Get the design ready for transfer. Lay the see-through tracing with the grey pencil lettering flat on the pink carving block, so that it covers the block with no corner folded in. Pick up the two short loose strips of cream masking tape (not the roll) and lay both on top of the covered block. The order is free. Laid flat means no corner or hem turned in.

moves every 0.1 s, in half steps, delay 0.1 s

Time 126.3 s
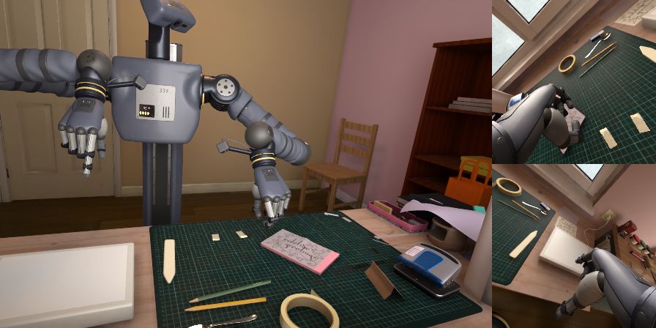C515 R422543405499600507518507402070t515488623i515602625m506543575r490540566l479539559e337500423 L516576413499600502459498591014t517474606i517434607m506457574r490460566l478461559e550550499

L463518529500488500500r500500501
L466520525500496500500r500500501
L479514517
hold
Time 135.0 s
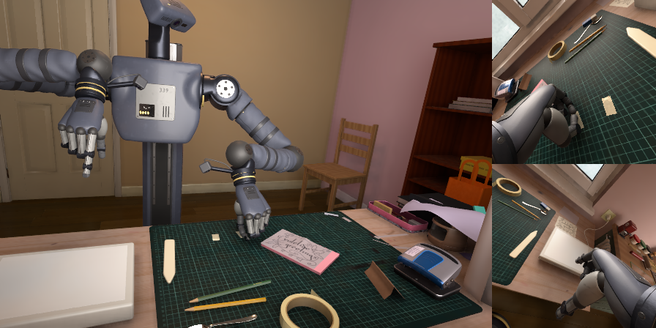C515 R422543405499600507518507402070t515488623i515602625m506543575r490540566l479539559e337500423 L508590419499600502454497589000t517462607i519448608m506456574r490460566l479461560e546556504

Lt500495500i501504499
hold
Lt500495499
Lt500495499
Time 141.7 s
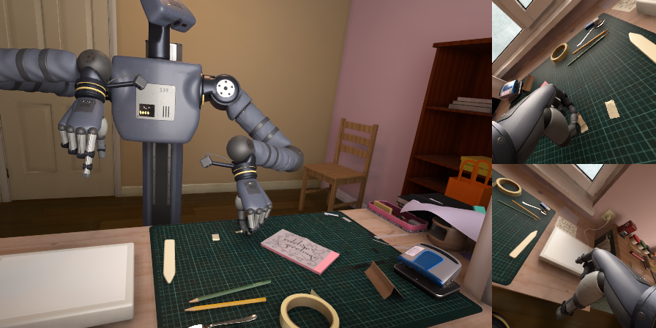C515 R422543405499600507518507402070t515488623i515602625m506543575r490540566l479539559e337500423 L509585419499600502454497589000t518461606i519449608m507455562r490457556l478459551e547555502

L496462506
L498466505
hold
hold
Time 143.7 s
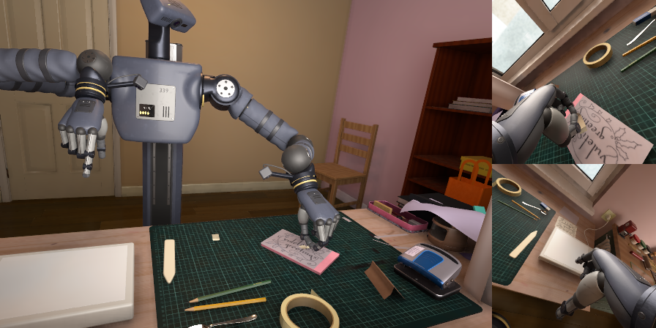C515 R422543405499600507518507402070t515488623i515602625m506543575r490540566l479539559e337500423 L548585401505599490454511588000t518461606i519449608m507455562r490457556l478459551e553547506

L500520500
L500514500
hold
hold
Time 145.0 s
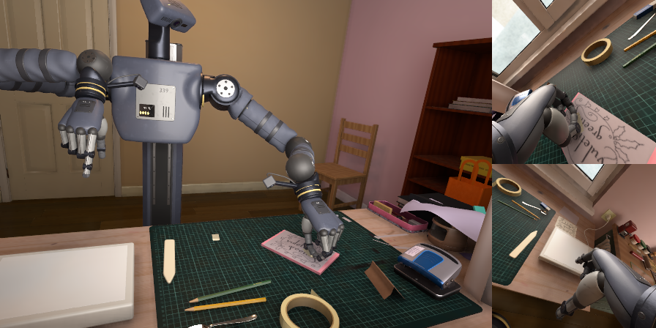C515 R422543405499600507518507402070t515488623i515602625m506543575r490540566l479539559e337500423 L550588399504599490456511589000t518461606i519449608m507455562r490457556l478459551e552548505

hold
L501502497
L503502496t501493495i501505495m499500502r500501502l500500501
L504502494t500504499i499492499m499502507r500501503l501501503
L504502494t499512501i498485500m500501510r500502508l501502507
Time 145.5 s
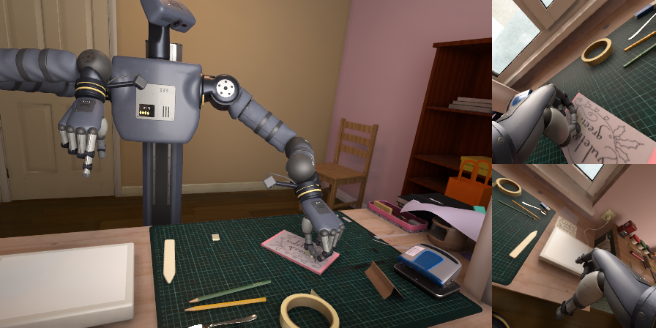C515 R422543405499600507518507402070t515488623i515602625m506543575r490540566l479539559e337500423 L550588399505599490456511589000t518461606i519449607m506455564r490457557l478459552e552548505

L502500495i498483501r500502507
L502502495t500513503m500500505
L502504495t500511501r500500502l500500502
L503504496t500510501i500499500r500500502
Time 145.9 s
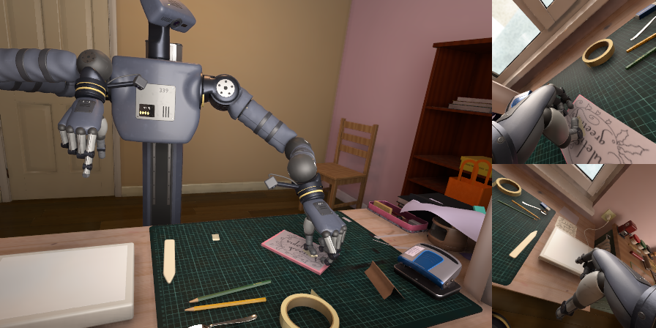C515 R422543405499600507518507402070t515488623i515602625m506543575r490540566l479539559e337500423 L551588397505599490456511589013t517471606i517432607m506456574r490460565l479461558e552548503

L501504497t500508501
L501504497
hold
L500506500
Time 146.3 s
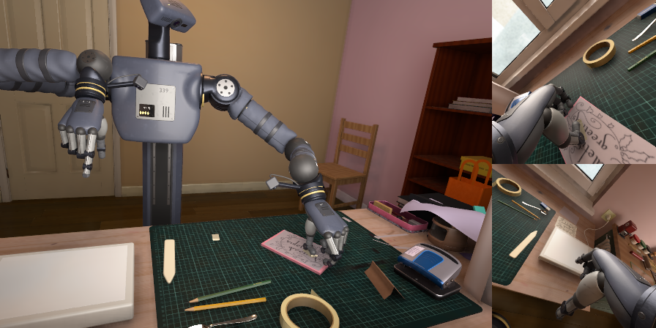C515 R422543405499600507518507402070t515488623i515602625m506543575r490540566l479539559e337500423 L551588396504599490456511589019t517477605i517431607m506457574r490460566l479461559e551548502

Lt501503502
Lt501502502
Lt501501502
L498504501t501501501
L500498500t501500501
L500488500
L500474500t501500501
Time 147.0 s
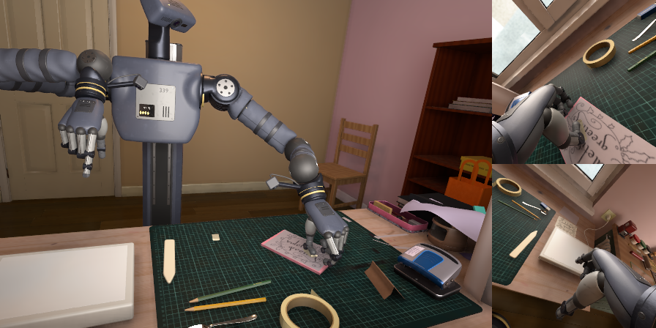C515 R422543405499600507518507402070t515488623i515602625m506543575r490540566l479539559e337500423 L551588396504599491456510589018t517477607i517431607m506457574r490460566l479461559e552548502

L502464499t500498500e510482497
L501460497
L499460498
L502474499
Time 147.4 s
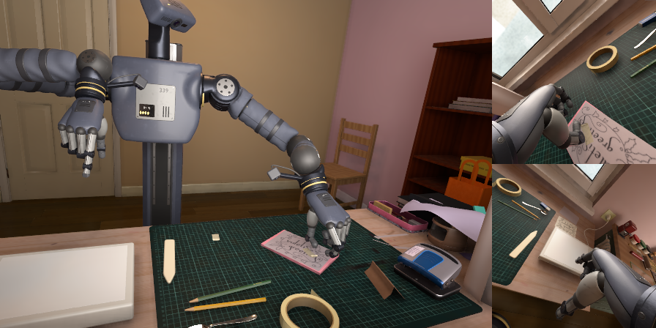C515 R422543405499600507518507402070t515488623i515602625m506543575r490540566l479539559e337500423 L551580395504599490456511589017t518475607i517431607m506457574r490460566l479461559e553545501

hold
L500498500
hold
L496500500t500497499i500502500
L476496505500504500500t500496498i501504499m500500499r500500499
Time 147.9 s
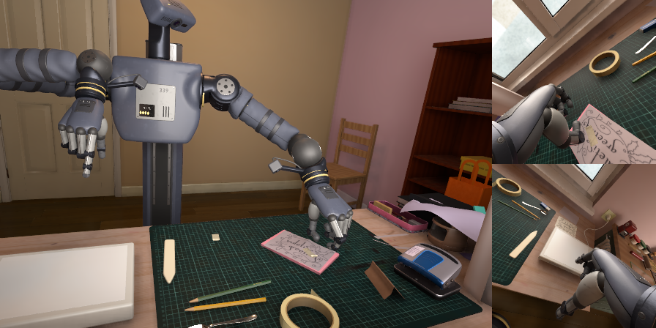C515 R422543405499600507518507402070t515488623i515602625m506543575r490540566l479539559e337500423 L552578395504599490456511589016t518475607i517431607m506457574r490460566l479461559e554544501

L454492511503508501500t500498500i500502501m500500501r500501500
L437492517505508502500t500497499i500504499m500500499r500500499l500500499
L421494520505510502500t500501501i500499501m500500501r500500501l500501500
L413498522505512502500i500499500
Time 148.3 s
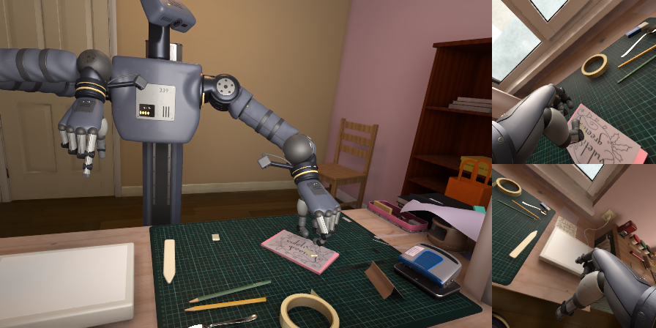C515 R422543405499600507518507402070t515488623i515602625m506543575r490540566l479539559e337500423 L541576398503600492461509592010t518471606i518435607m506457574r490460566l479461559e553545501

L408502525508514503500l500500501
L405502524508514503500
L405502524505514502500r500500499
L407504523506514504500
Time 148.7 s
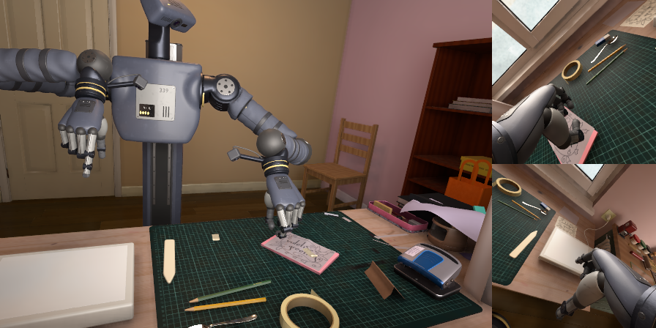C515 R422543405499600507518507402070t515488623i515602625m506543575r490540566l479539559e337500423 L520576404501600497471504596013t518473607i518434608m506457575r490460567l478461560e549550497

L408506525508514503500
L416508523507512501500
L425510519505510502500e477518476
L436512515
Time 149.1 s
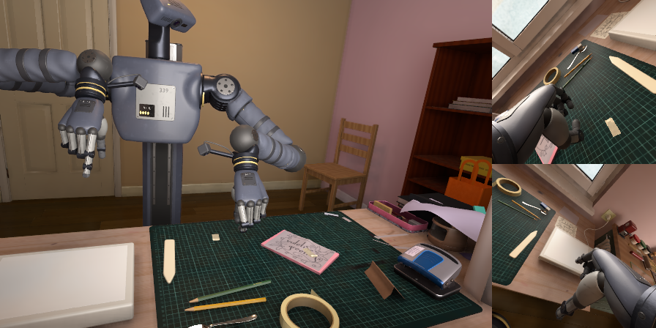C515 R422543405499600507518507402070t515488623i515602625m506543575r490540566l479539559e337500423 L501578409500600501480499598013t518473607i518434608m506457575r490460566l478461560e544555492

L451514513
L473510509
hold
L500500500
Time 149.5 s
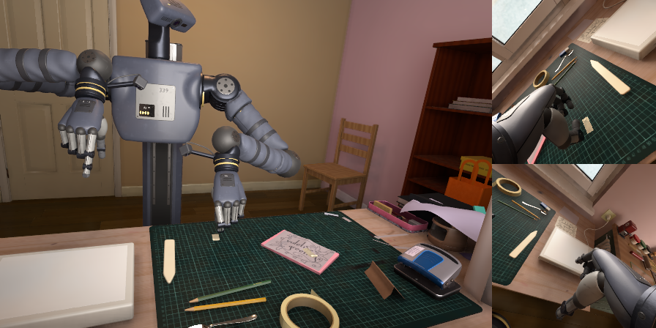C515 R422543405499600507518507402070t515488623i515602625m506543575r490540566l479539559e337500423 L492580411499600502481498598013t518473607i518434608m506457575r490460566l478461560e541557490

hold
hold
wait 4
L501520502
L501538502502502499500
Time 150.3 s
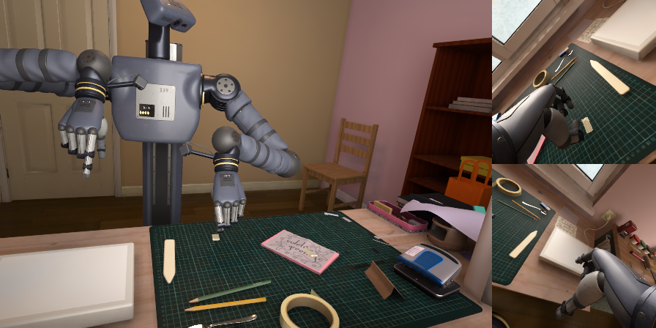C515 R422543405499600507518507402070t515488623i515602625m506543575r490540566l479539559e337500423 L492582411499600502481498598013t518473607i518434608m506457575r490460566l478461560e541558491

L501540502
L500532500
L500524500
L500518500
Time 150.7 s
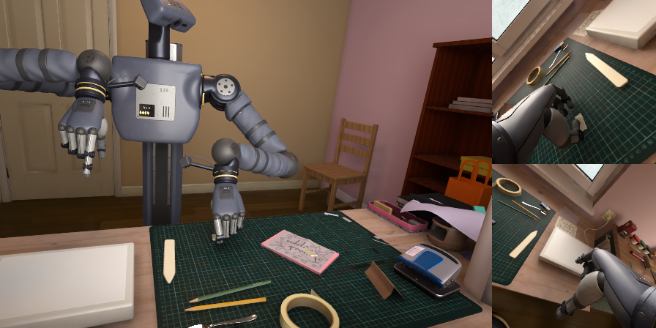C515 R422543405499600507518507402070t515488623i515602625m506543575r490540566l479539559e337500423 L492589411500600503482497598013t518473607i518434608m506457575r490460566l478461560e540559493

hold
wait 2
Lt500495500i500504501
hold
Li500504501
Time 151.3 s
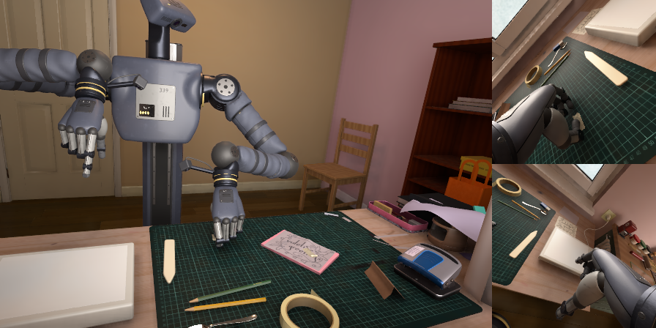C515 R422543405499600507518507402070t515488623i515602625m506543575r490540566l479539559e337500423 L492590411500600503482497598010t518471607i518435607m506457575r490460566l478461560e540560494

Li501505500
Lt500498500i501505500
Lt500498500i501505500
Lt500497500i500504501
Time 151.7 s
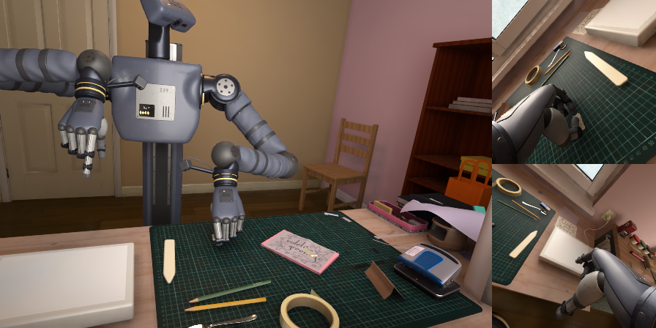C515 R422543405499600507518507402070t515488623i515602625m506543575r490540566l479539559e337500423 L492590411500600503482497598004t518467607i519441607m506457575r490460566l478461560e540560494

Lt500497500i500504501
Lt500497500i500505501
Lt500497500i500505500
Lt500496499i501505499
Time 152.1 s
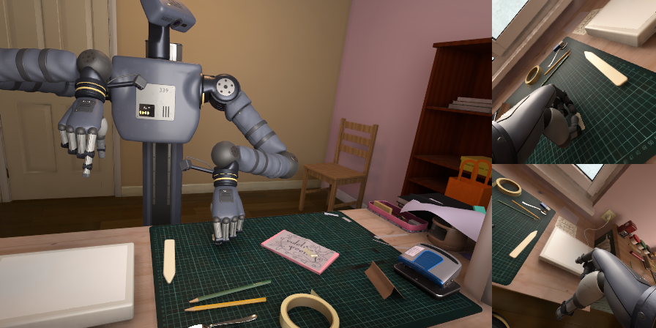C515 R422543405499600507518507402070t515488623i515602625m506543575r490540566l479539559e337500423 L492590411500600503482497598000t517465607i519446608m506457575r490460566l478461560e540560494

Lt500496499i501505499
Lt500500499i500502499
L502504499t501495497i501505497m500500498r500500499l501500499
Lt502489495i502508495m500500497r500500497l501500497
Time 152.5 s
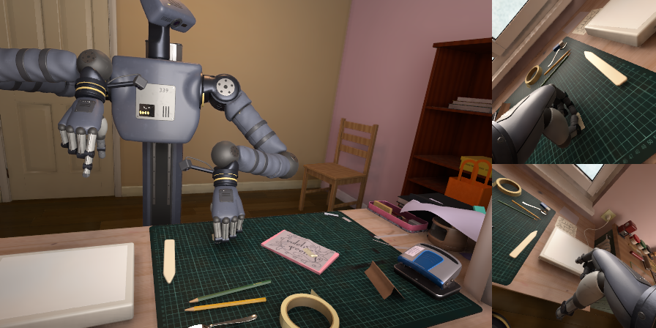C515 R422543405499600507518507402070t515488623i515602625m506543575r490540566l479539559e337500423 L492590412500600503482497598000t517464607i519450607m506457575r490460566l478461560e540560494

Lt502486493i502510494m500500497
Lt502486493i502509494m500500497r500500497l501500497
Li502510493m500500497r500500497
Lm500500497r500500497l501500498
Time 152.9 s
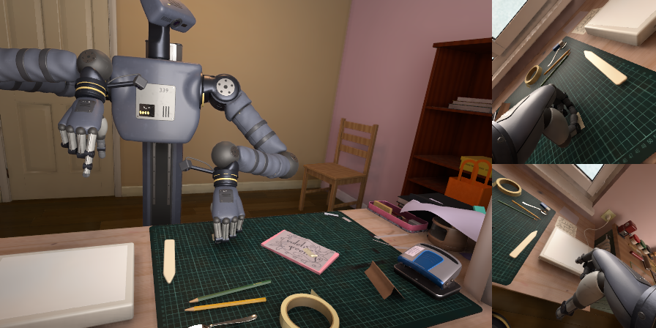C515 R422543405499600507518507402070t515488623i515602625m506543575r490540566l479539559e337500423 L492590412500600503482497598000t518462606i520452607m507457571r490460562l479461556e540560494

L500498500m500500497r500500497l500500498
L500490500m500500497l500500498
L501482502t501487493i502511492m500500497r500499497l500500498
L500476504m500500497l500499498
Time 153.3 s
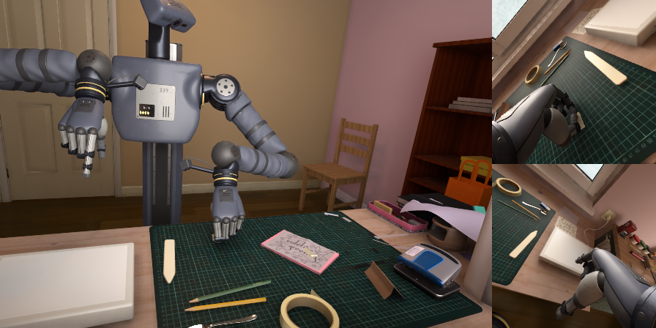C515 R422543405499600507518507402070t515488623i515602625m506543575r490540566l479539559e337500423 L492589412500600503482497598000t518461606i520451607m507456567r490460559l479461554e541559493

L498474505t502487493m500500497
L498470505m500499498r499499499l500499499
L498468505t501489494i501507494r499499499l500499499
L498466505r500498499
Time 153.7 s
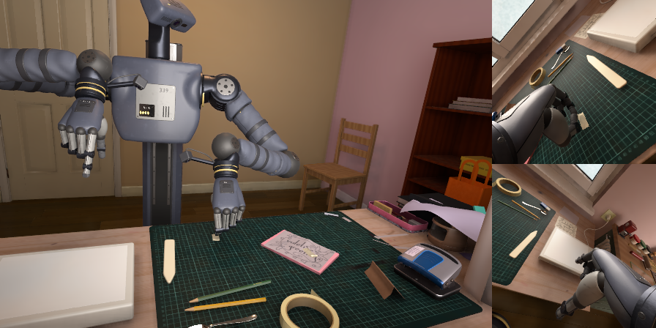C515 R422543405499600507518507402070t515488623i515602625m506543575r490540566l479539559e337500423 L492583413500600503482497598000t518460606i520451607m507456563r490459557l479460552e541558492

L498472505i501508494l500499500
Lt501492496i500507496m500499498r500499498l500499499
Lt501498499i500501499m500499497l500499498
L500500500t500500499i499500499m500499500r499499500l500500499
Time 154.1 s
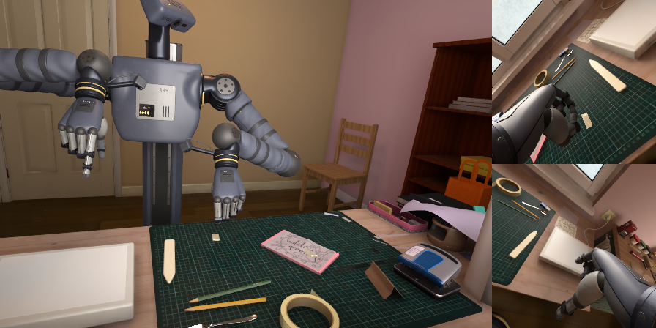C515 R422543405499600507518507402070t515488623i515602625m506543575r490540566l479539559e337500423 L492578414500600503482497598000t517460606i521450607m507455562r490457555l478458551e541557491

Lm500501503r500500503l501501502
L502504499t500500499i500499500m500501504r500500503l501501503
L503512496t500505501i499493501m500501506r500501504
L502520495t500510501i499487501m500501509r500501504l501502505
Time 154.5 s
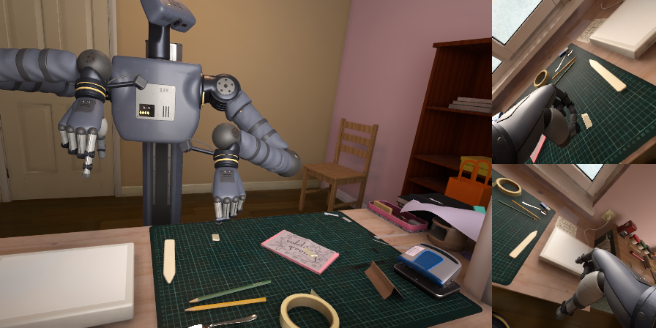C515 R422543405499600507518507402070t515488623i515602625m506543575r490540566l479539559e337500423 L492579413500600503482497598000t517461606i520448607m507456565r490457558l478459552e541557491

L502522495t500511502i498487501m500501508r500501504l500501503
L504522494l500501502
L504522494t500502500i499497500r500500502l500500502
L503524496t500500499m500500501r500500502
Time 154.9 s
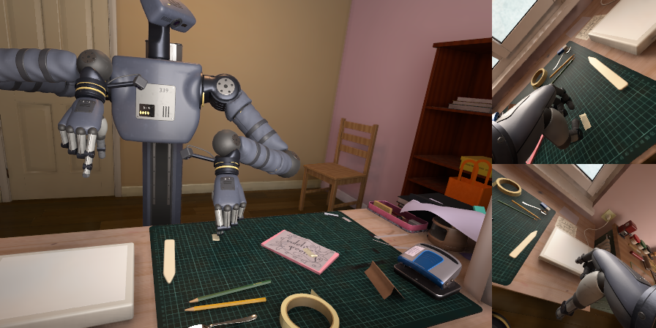C515 R422543405499600507518507402070t515488623i515602625m506543575r490540566l479539559e337500423 L493584412500600503482497598012t517472608i518434608m507457573r490459562l478461556e541558492

L501524497t501499499i500501499r500500502
L501522497r500500502l500500502
L501518497
L502514499500498500500r500501501
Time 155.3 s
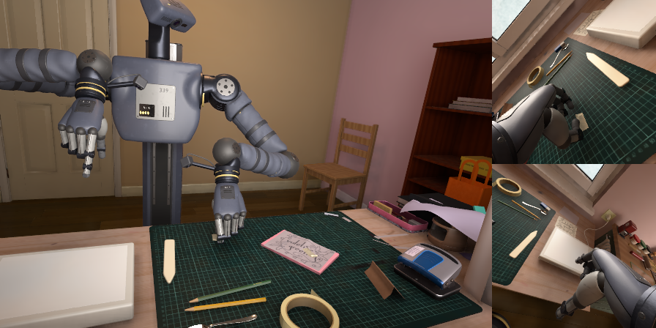C515 R422543405499600507518507402070t515488623i515602625m506543575r490540566l479539559e337500423 L493589411500600503482497598011t518471607i518435608m507457574r490459565l478461559e540560494

hold
Lr500501501
hold
Li499500501
Lt500495500i500504501
hold
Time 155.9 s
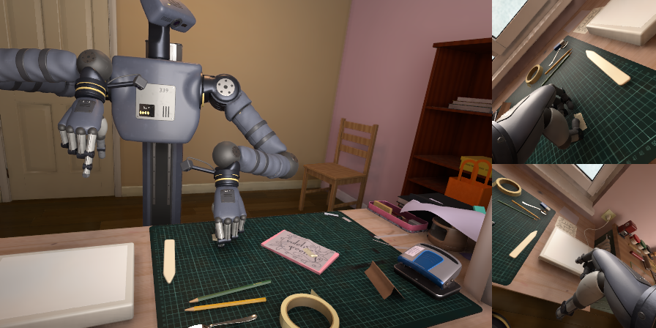C515 R422543405499600507518507402070t515488623i515602625m506543575r490540566l479539559e337500423 L493590411500600503481497598009t518470607i518436608m507457574r490460566l478461559e540560494

Li501505500
L500502500t500498500i501505500
Li501505500
Lt499498500i500505500
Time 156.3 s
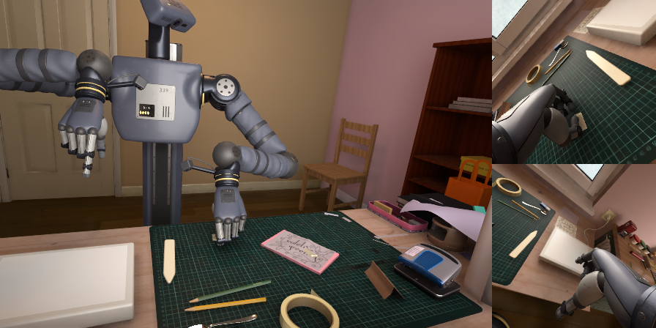C515 R422543405499600507518507402070t515488623i515602625m506543575r490540566l479539559e337500423 L493590411500600503481497598001t518466607i519442608m507457574r490460566l478461559e540560494

Lt500497500i500505501
Li500504500
Lt500497500i500504500
Lt500497499i501505499
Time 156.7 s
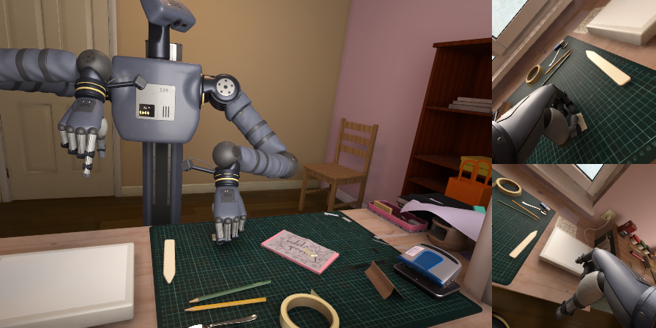C515 R422543405499600507518507402070t515488623i515602625m506543575r490540566l479539559e337500423 L493590411500600503481497598000t518463607i519447608m507457574r490460566l478461559e540560494

Lt500495499
Li501505498
Lt500499499i500501500
Lt501494496i501505497m500500499r500500499l501500499
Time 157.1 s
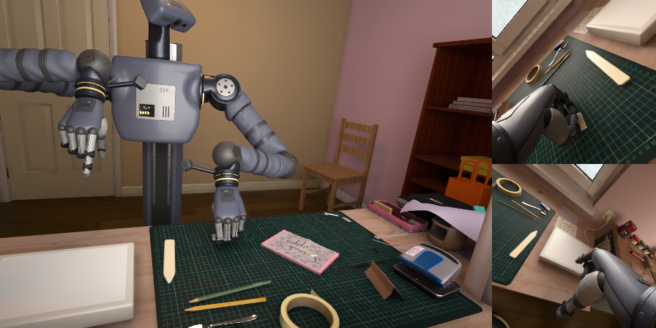C515 R422543405499600507518507402070t515488623i515602625m506543575r490540566l479539559e337500423 L493590411500600503481497598000t517462607i520450607m507457574r490460566l479461559e540560494

Lt502489494i502509494m500500497r500500497l501500497
Lt502486492i502511492
Lm500500497r500500497l501500497
L500498500m500500497r500500497
L500494500m500500497r500500497l500500498
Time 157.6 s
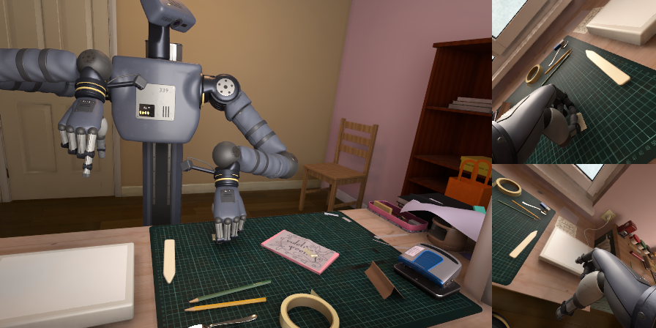C515 R422543405499600507518507402070t515488623i515602625m506543575r490540566l479539559e337500423 L493590411500600503481497598000t517461607i520451607m507457570r490460562l479461555e540560494

L499490503m500500497r500500497l500500498
L500488504t502486492m500500497r500500497l500500498e507492497
L500484504m500500497r500499497l500499498
L498482505m500500497
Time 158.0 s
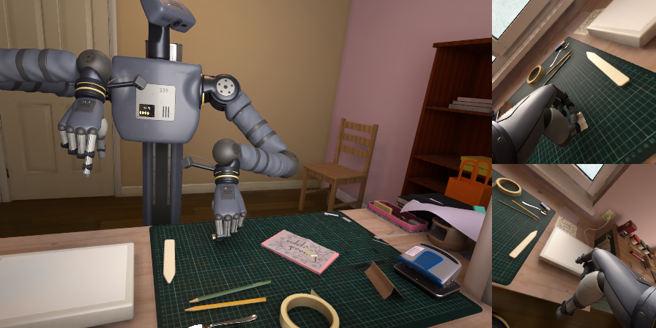C515 R422543405499600507518507402070t515488623i515602625m506543575r490540566l479539559e337500423 L493587412500600503481497598000t517461607i520450607m507457566r490460558l479460553e541559493

L499478507l500499499
L499474507m500499498r499499499l500499499
L499472507
L498468510m500499499r500499499l500499499
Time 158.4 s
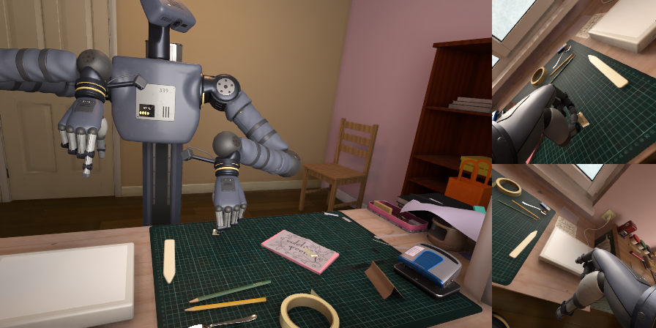C515 R422543405499600507518507402070t515488623i515602625m506543575r490540566l479539559e337500423 L493582413500600503481497598000t517461607i520450607m507456563r490459557l478459551e542557492

L500474509r500499499
L500488504
Lr500499499
hold
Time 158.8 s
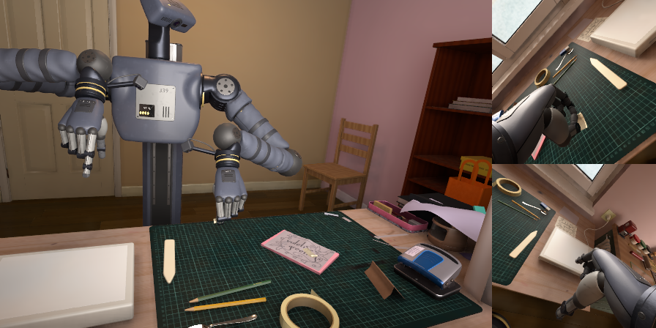C515 R422543405499600507518507402070t515488623i515602625m506543575r490540566l479539559e337500423 L493579415500600503481497598000t517461607i520450607m507455563r490457556l478458551e542557492

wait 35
L502498499
L519490498497500499500
L542482495496500500500
L564484494493500499500
L581492492491500500500
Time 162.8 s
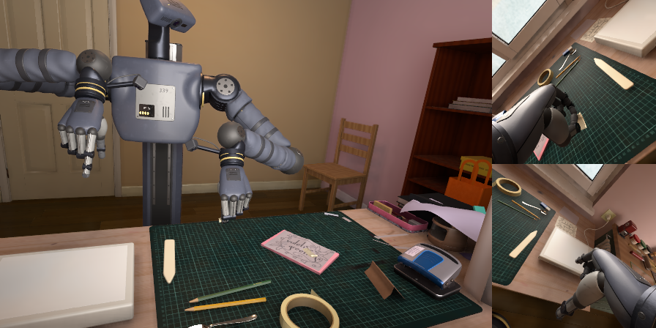C515 R422543405499600507518507402070t515488623i515602625m506543575r490540566l479539559e337500423 L499576414500600500481500598000t517461607i520450607m507455563r490457556l478458551e547553496

L590498492491500500500
L593502491490500498500
L591510491492500497500
L587514491492500497500
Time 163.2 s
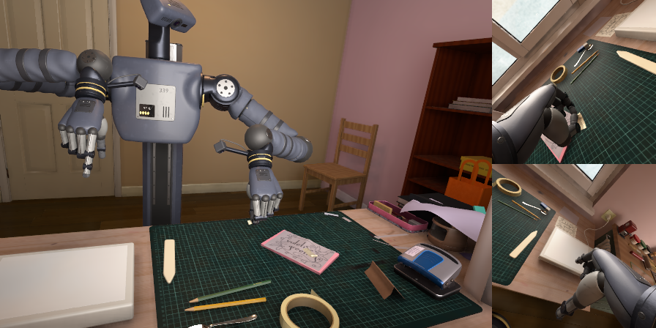C515 R422543405499600507518507402070t515488623i515602625m506543575r490540566l479539559e337500423 L519576411501600494481506598000t517461607i520450608m507455563r490457556l478458551e555543508

L576518492493500499500e520462537
L561524493493500499500e516470528
L544528494e506488517
L528532498i503512492
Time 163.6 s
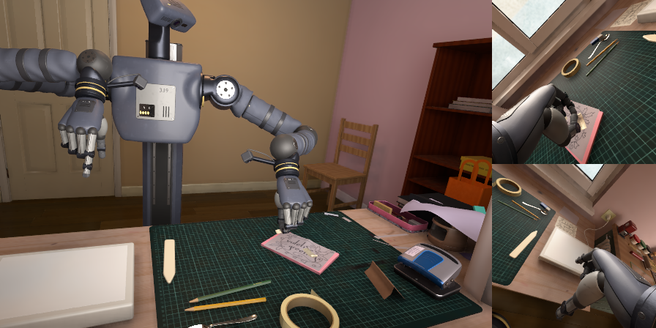C515 R422543405499600507518507402070t515488623i515602625m506543575r490540566l479539559e337500423 L534581410502599489482511598000t517461607i520450608m507455563r490457556l478458551e558538514

L513530498
L502528499
L498520501i503512491
L498514501
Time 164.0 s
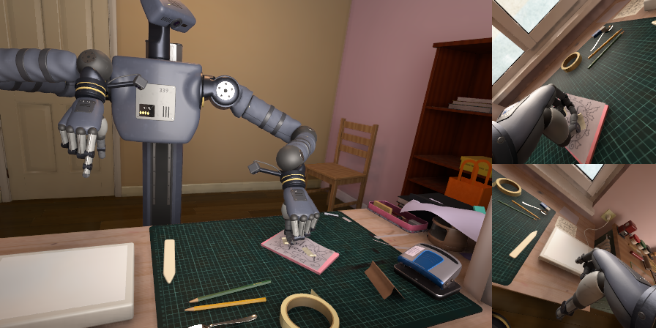C515 R422543405499600507518507402070t515488623i515602625m506543575r490540566l479539559e337500423 L537587409502599489482512598000t517461607i519451608m507455563r490457556l478458551e557540515

L500508500
hold
L500504500
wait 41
L501504497
L500504496t502490494i502507494m500500501r500500501l500501501
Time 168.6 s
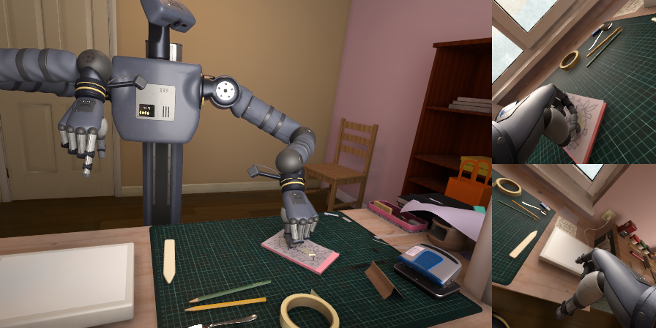C515 R422543405499600507518507402070t515488623i515602625m506543575r490540566l479539559e337500423 L536588409502599488482512598000t517461607i519451608m507455563r490457556l478458551e557540515

L501504493t501501498i500494498m500500504r500501504l501503503
L501504493t500511499i498483501m499500507r500502508l501502507
L501502493t500514501i498482501m499501509r500501505l501501507
L501500493t500514502l500500505
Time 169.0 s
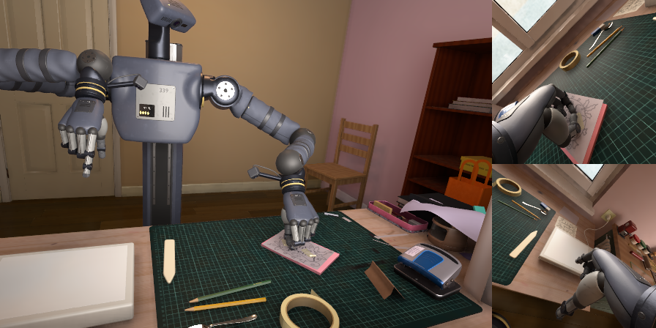C515 R422543405499600507518507402070t515488623i515602625m506543575r490540566l479539559e337500423 L537588408502599489482512598003t517465605i518439608m506456569r490459562l479461556e557541514

L500502496t500512502m500500504r500500502l500500502
L501504497t500510501m500500502l500500501
L500504496t500508501r500500502
L500504496r500500502
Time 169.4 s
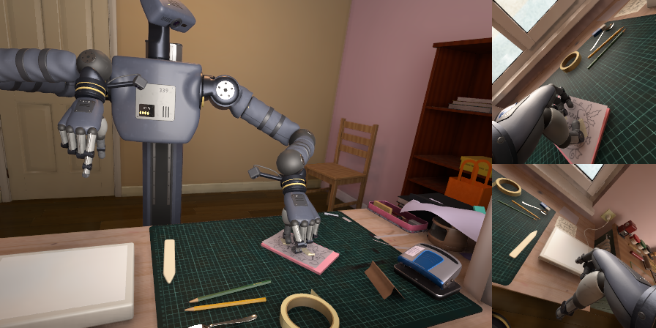C515 R422543405499600507518507402070t515488623i515602625m506543575r490540566l479539559e337500423 L537588406502599489482512598018t517476605i517431608m506456574r490459564l478461559e556542512

Lt500504501
Lt500502501r500501501
hold
Lt500501501
L501502502t500500501
L501490502
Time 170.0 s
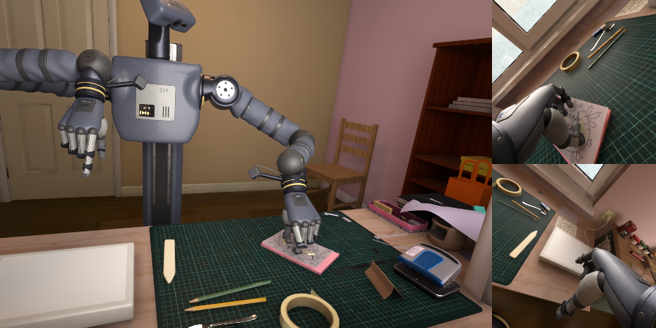C515 R422543405499600507518507402070t515488623i515602625m506543575r490540566l479539559e337500423 L537588406502599489482511598019t517477606i517431608m506456574r490460566l479461559e556542512

L503474501t499507502i499494500
L508454503t498513506i498486507
L516438506t498514513i498480517
L527424509t499519515i499476515
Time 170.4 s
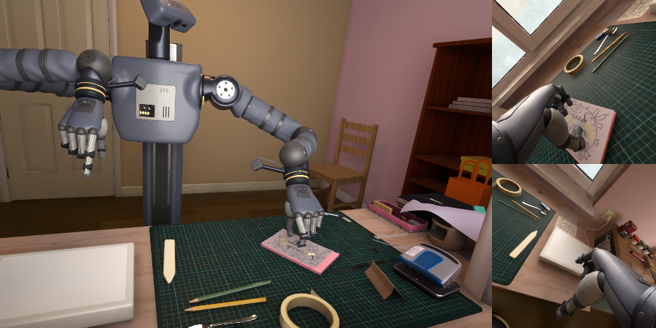C515 R422543405499600507518507402070t515488623i515602625m506543575r490540566l479539559e337500423 L539579406502599489482512598038t516489614i515416618m506456574r490460566l479461559e558537513

L537418513t500522510i500481507
L546416518t503516503
L552416521t500508500i500494499
L555422522t499503499
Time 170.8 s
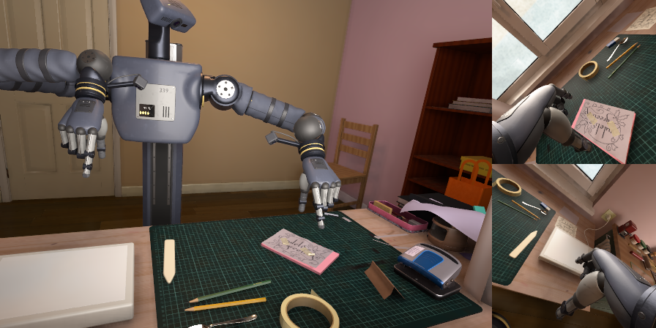C515 R422543405499600507518507402070t515488623i515602625m506543575r490540566l479539559e337500423 L549561410502599488482512598070t517511623i515396624m506456574r490460566l479461559e563522517

L557430521
L553440519
L545452516
L527472509
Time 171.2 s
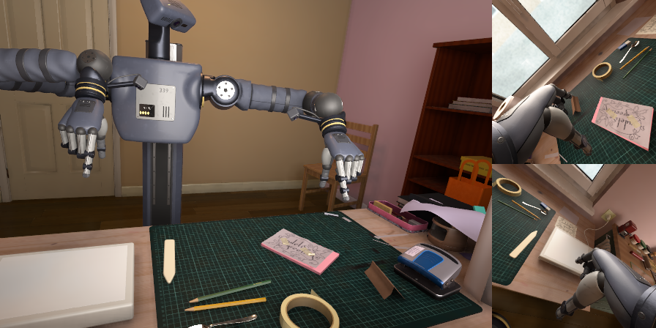C515 R422543405499600507518507402070t515488623i515602625m506543575r490540566l479539559e337500423 L560547414502599489482512598071t515512623i515396624m506456574r490460566l479461559e565503523

hold
hold
hold
hold
